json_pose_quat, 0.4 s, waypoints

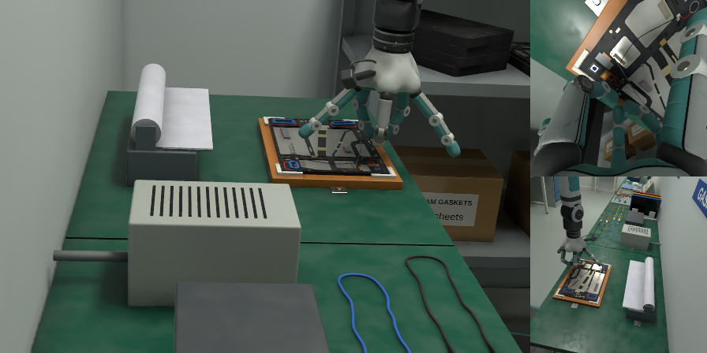R 384 204 45, 3 -4 -100, -5 -100 4, 13, tips 0 -15 133, 112 -36 130, 9 12 132, -8 12 133, -112 -36 129. Base. Camera 503 1506 488, 4 -93 -37, -100 -6 6
{"arm": {"position": [0.384, 0.204, 0.045], "rotation": [0.018, 0.999, -0.025, 0.015], "gripper": 0.013, "thumb": [0.000, -0.015, 0.133], "index": [0.112, -0.036, 0.130], "middle": [0.009, 0.012, 0.132], "ring": [-0.008, 0.012, 0.133], "little": [-0.112, -0.036, 0.129]}, "base": [0.000, 0.000, 0.000]}

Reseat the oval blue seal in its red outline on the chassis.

{"arm": {"position": [0.396, 0.213, 0.045], "rotation": [0.014, 1.000, -0.016, 0.013], "gripper": 0.024, "thumb": [0.000, -0.022, 0.133], "index": [0.113, -0.036, 0.130], "middle": [0.013, 0.018, 0.132], "ring": [-0.012, 0.018, 0.133], "little": [-0.113, -0.036, 0.129]}}
